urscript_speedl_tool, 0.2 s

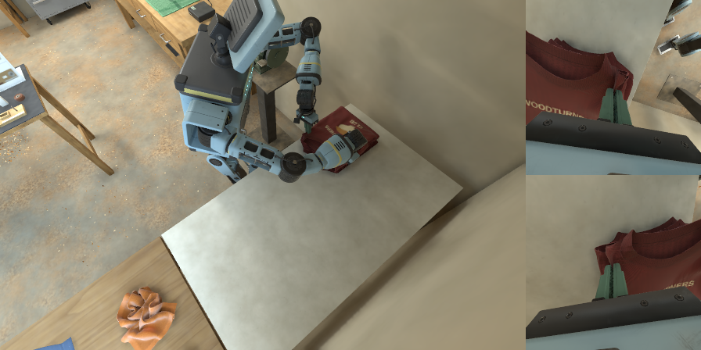R 291 1099 668, -12 98 16, -61 -20 76, 3. L 158 1097 853, 13 98 -16, -61 20 76, 3. Base. Camera 1215, -6 88 48, 100 7 0

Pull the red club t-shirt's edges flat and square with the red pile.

speedl(in_tool([0.042, 0.001, 0.001, 0.00, 0.00, 0.00]), a=5) # right
rq_move(255) # right
speedl(in_tool([0.036, -0.002, 0.000, 0.00, 0.00, 0.00]), a=5) # left
rq_move(254) # left
set_base([0.000, 0.000, 0.00])
